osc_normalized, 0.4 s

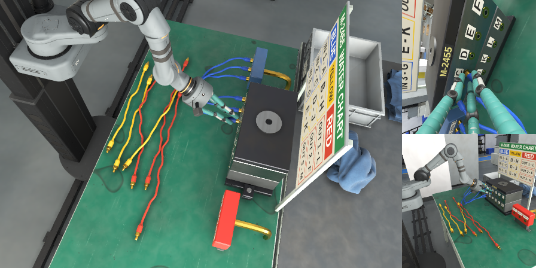R 745 -48 156, 81 -1 -59, -30 -86 -41, 21. Base. Camera 717 -647 1081, -6 48 -88, 97 23 6

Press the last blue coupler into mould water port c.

[0.000, 0.000, 0.000, 0.001, 0.007, -0.004, 0.48, 0.000, 0.000, 0.000]
